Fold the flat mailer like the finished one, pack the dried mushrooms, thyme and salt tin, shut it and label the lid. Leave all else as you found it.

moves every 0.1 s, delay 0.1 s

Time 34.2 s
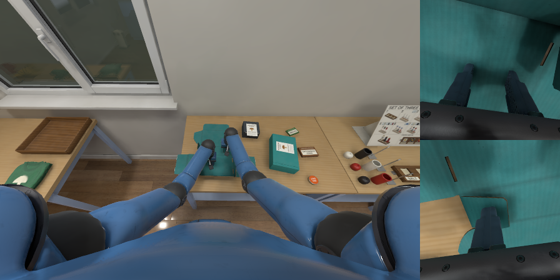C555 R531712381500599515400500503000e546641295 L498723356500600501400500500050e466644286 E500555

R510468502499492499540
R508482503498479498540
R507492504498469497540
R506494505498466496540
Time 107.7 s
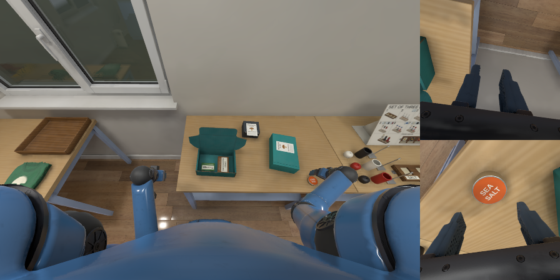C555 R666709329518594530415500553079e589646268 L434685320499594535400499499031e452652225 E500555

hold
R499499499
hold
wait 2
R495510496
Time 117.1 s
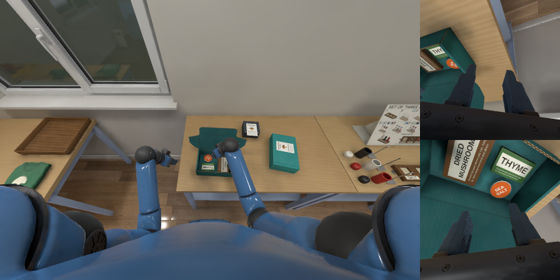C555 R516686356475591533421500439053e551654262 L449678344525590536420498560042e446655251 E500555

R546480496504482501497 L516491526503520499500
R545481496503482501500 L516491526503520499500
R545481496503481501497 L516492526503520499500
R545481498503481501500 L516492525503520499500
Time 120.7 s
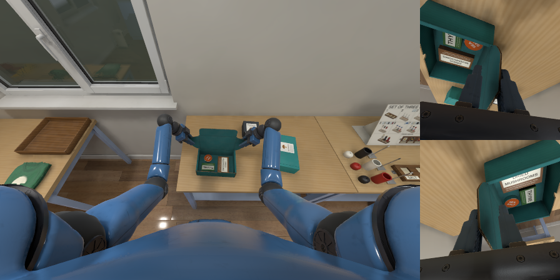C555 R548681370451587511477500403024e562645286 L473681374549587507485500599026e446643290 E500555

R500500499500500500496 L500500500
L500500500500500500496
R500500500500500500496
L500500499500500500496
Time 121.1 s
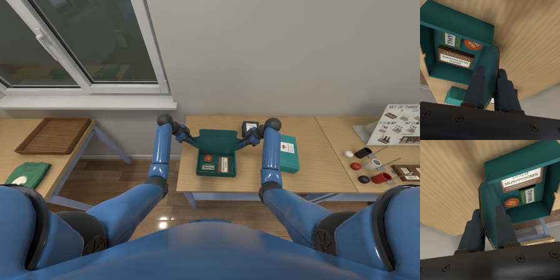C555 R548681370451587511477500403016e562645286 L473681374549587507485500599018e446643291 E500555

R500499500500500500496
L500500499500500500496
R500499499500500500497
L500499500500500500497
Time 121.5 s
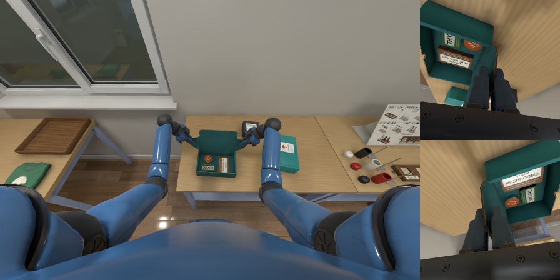C555 R548681370451587511477500403009e562645286 L473681374549587507485500599011e446643290 E500555

R500500500500500500497
L500499500500500500497
hold
hold
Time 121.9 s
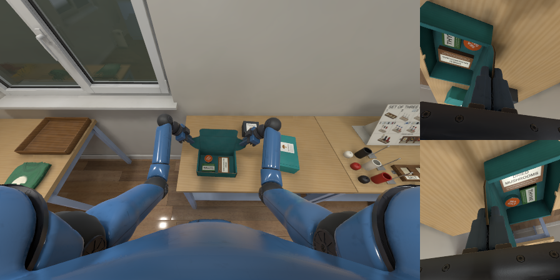C555 R548681370451587511477500403007e562645286 L473681374549587507486500599006e446643291 E500555

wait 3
R500499498 L500498499
hold
R500500499500501500500
R500500499
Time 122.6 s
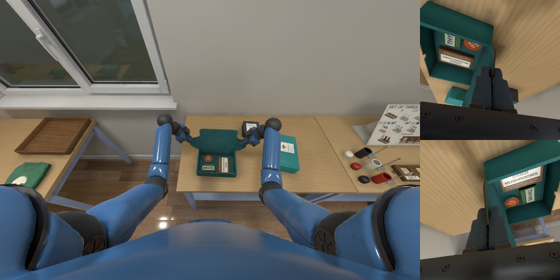C555 R548680370451587511477500403007e562646286 L473681373549587507486500599006e446643290 E500555

hold
R500499499500501500500 L500499499500498500500
R499500497500507500500 L500499496500492500500
R499500495500515500500 L501499492500485500500
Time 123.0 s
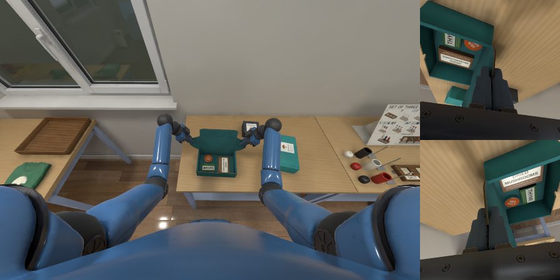C555 R548680369451586513475500403007e562646284 L473680373549587508483500599006e446644288 E500555

R498499493500519500500 L502499490501482500500
R497499493500520500500 L503499490501481500500
R497499493500519500500 L503499491501481500500
R496500494501519500500 L504500493501481500500
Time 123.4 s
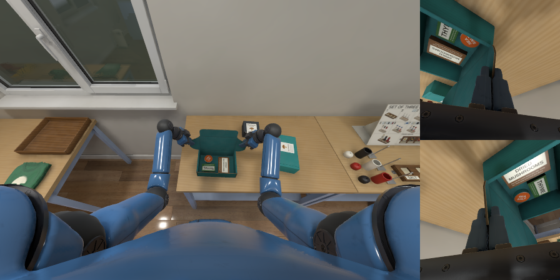C555 R547680367457586526449500414007e560650274 L474680370545587522457500590006e448649278 E500555

R496501495501519500500 L505501494501481499500
R495501495501519500500 L505501493502481499500
R495501495502519500500 L505500493503481500500
R494500494503518501500 L506500493503481500500
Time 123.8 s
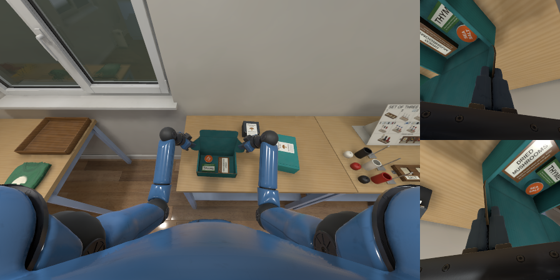C555 R546681365466586539426502432007e557653264 L476681366537586536432498574006e449652267 E500555

R494500494503518501500 L506500493503482499500
R494501495503518501500 L507501493503482498500
R494502495503518501500 L507502494503481498500
R494502495504519501500 L507502494504482499500
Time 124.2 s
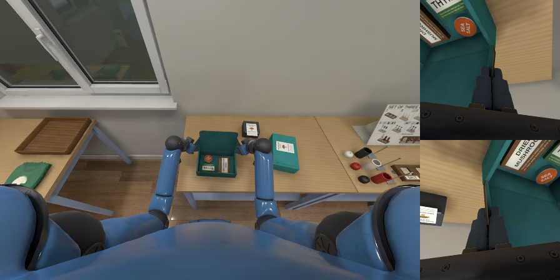C555 R544681362478583551410503456007e555655255 L478681364526583549414497551006e450654258 E500555

R493501495504518502500 L507501494504482498500
R493501495505518502500 L507501494505482497500
R494502495506518502500 L508502494506482497500
R493503494507517503500 L508503494506483497500
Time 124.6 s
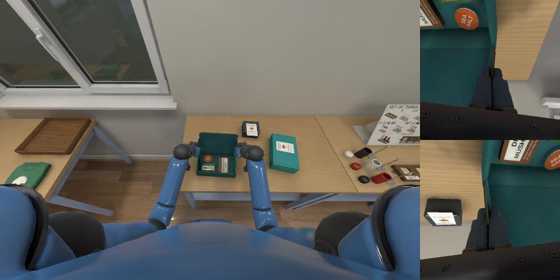C555 R541682360492579561401503484007e555655246 L481682361514579560403497525006e449655251 E500555

R493504494507516503500 L507504494506483497500
R494504494508516503500 L506504493507484497500
R494506493510514503500 L505506492510486496500
R495508491513512503500 L504508491513488495500
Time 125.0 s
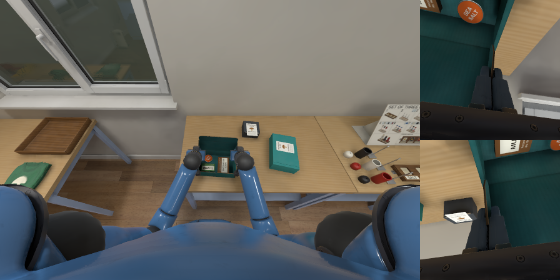C555 R539683357505571570400498509007e557655239 L484684358500571570400501500006e447655245 E500555

R496509489515510502500 L504509490515490496500
R498511489516507502500 L503510489517493497500
R499513489518504501500 L501512490518496497500
R499514489518501500500 L499514490518499498500
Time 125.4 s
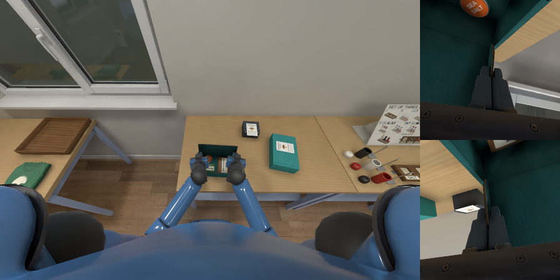C555 R538687353513552584403491521007e563653230 L485688354494553585401508487006e442654238 E500555

R499515490517500499500 L499514491518500499500
R500516492517500499500 L499514493517500499500
R500516493517499499500 L500515495517500499500
R500516494516500499500 L500515496517500499500
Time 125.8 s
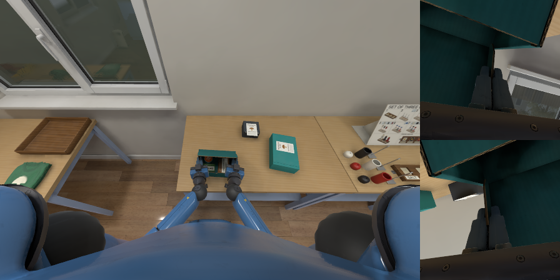C555 R538692349514527595403487518007e566652227 L485695350494528596401513490006e439654236 E500555

R499513496513499499517 L501510497513500499500
R499506498506497498500 L501504499506500500500
R500502498
R500500496499499499500 L499499500500500500500
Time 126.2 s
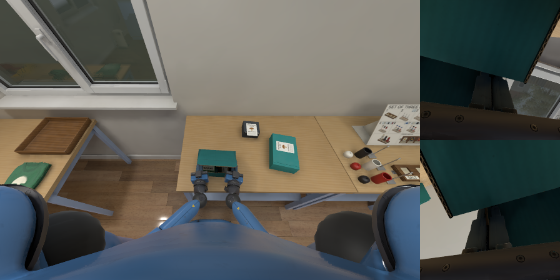C555 R537696347512512599402487514021e566652227 L485698349495513599401515493006e440654238 E500555

R498498486
R496496472
R491493468498498498496
R485490473493493495500
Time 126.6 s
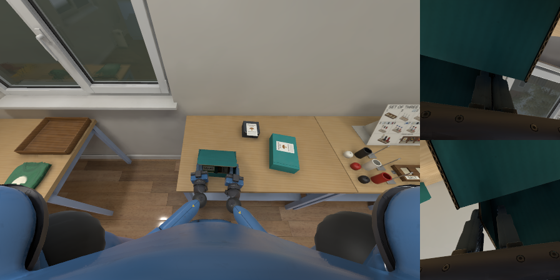C555 R536695339511513598402488513024e573650223 L485698349495513599401515493006e440654237 E500555

R480487480490490493500
R478486483489489493500
R477485485488489494500
R477482486487489496496
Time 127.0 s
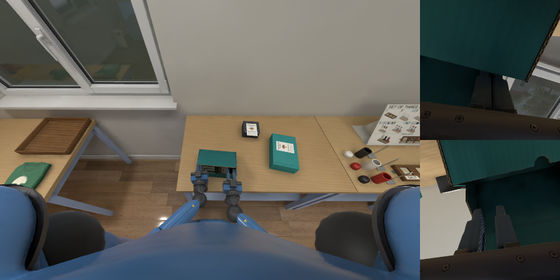C555 R527690330499528596400498499020e582647220 L485698349495513599401515493006e440654238 E500555

R477480486486489498500
R477479486486489498496
R477480488486491500500
R477482490485493502497
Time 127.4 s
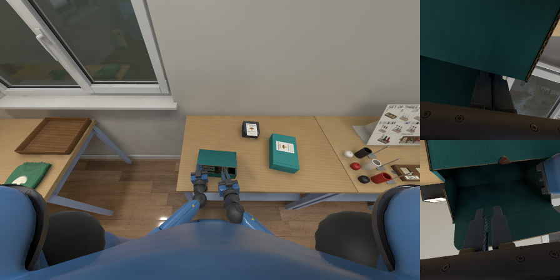C555 R517680323485547587401500483012e585646220 L485698349495513599401515493006e440654238 E500555

R477483495485495505500
R477484500485497508497
R476485504485498509500
R475485508485498509500
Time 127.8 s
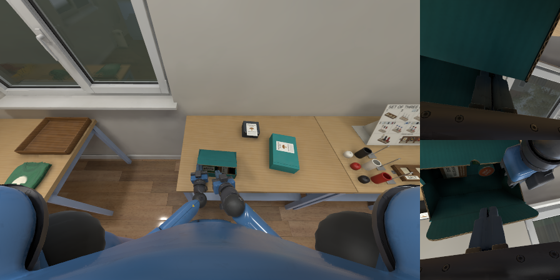C555 R507673321475563573403487478000e577650225 L485698349495513599401515493006e440654238 E500555

R474486513485498509500
R474487516485498509500
R480489513488499507500
R491494506494499503500
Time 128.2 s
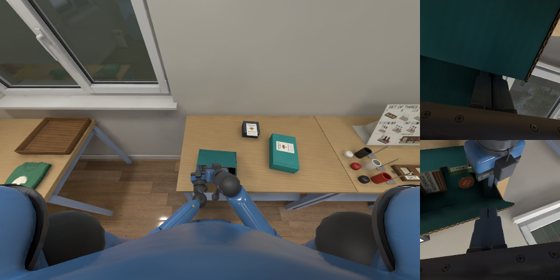C555 R496667327464574557407469480000e562654237 L485698349495513599401515493006e440654237 E500555

R498499501
hold
hold
R501505504499501500500
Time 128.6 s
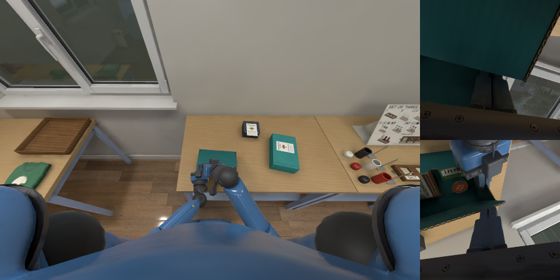C555 R494666328463575554407468481000e561654238 L485698349495513599401515493006e440654238 E500555

R501510509498501500500
R500511507
R500510503
R500512499502500500500
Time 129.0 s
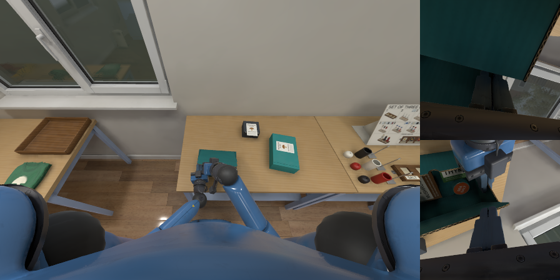C555 R495670330463576553407467482000e561654238 L485698349495513599401515493006e440654238 E500555

R500513498504499500500
R500514498505499501500
R499513499505499501500
R499513499506499501500
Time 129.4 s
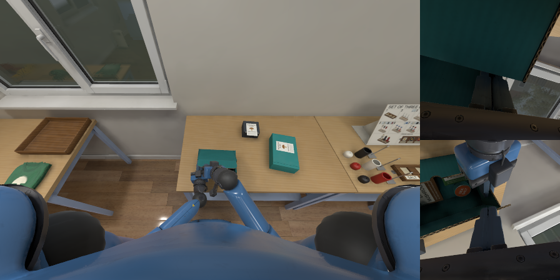C555 R495674328461573557408467479000e565654234 L485699349495513599401515493006e440654238 E500555

R499511499507499501500 L500499498500500500518
R499506498507499501500 L500499498500501501500
R500500498506499501500 L500499498500502503500
R499499499504499500500 L500499495
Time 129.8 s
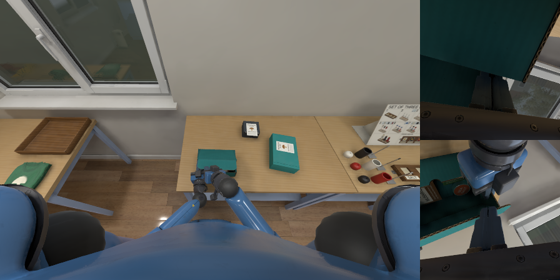C555 R495677327460566563409468475000e569652229 L484699349496513599401514494009e440654237 E500555

L500498491
R500501500 L500496480
L499494470499501500496
L488490479495505503500
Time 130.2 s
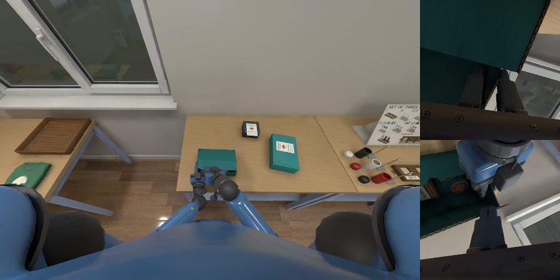C555 R495677327459565564409469473000e570652229 L484697342496513599401512495024e434653233 E500555

L475485494490508505500
L471484501488509505496
L482490505490509504500
L493498509493507504496
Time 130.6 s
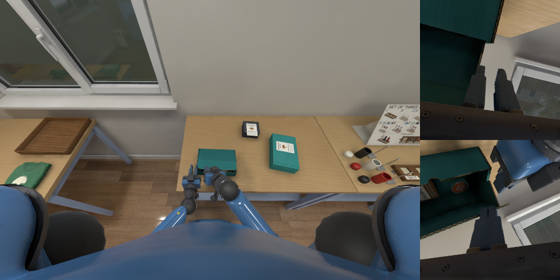C555 R495677327459565565409469473000e570652229 L475692339506528596400506505018e431649219 E500555

L497502511494506504500
L497503511493505504496
L496503510493505503500
L496503510493506503500
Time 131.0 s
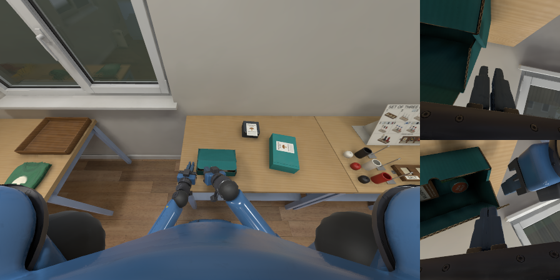C555 R495677327459565564409469473000e570652229 L473692344513538592401502513009e436650218 E500555

L495504512493506504500
L495505515492507504500
L495505516492507504500
L495505516492507504503
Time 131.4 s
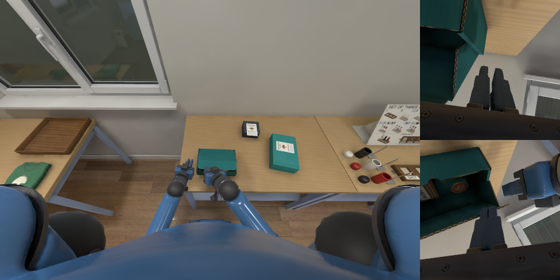C555 R495677327459565565409469473000e570652229 L470694350519548585403499522009e443652224 E500555

L494506518490508504497
L492507524486512506500
L492506531482515509500
L502504539480517510500
